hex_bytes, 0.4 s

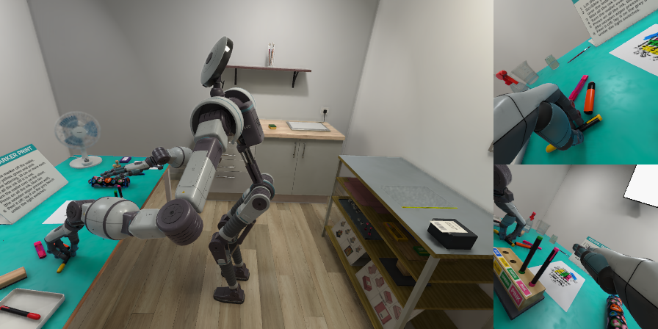R -652 707 1181, -40 89 -23, -81 -46 -37, 36, tips 73 128 92, 38 178 119, 6 189 126. L -714 788 749, 0 100 -1, 99 0 17, 9, tips 21 -40 154, 34 -69 155, 9 -69 156. Base. Camera 810, 2 42 91, 100 -5 0

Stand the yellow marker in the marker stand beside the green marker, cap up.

800800800800800800B3F800800800800800800800800800807807792800800800FFF80E7AE7D27F68147E67F680A7E2800800800
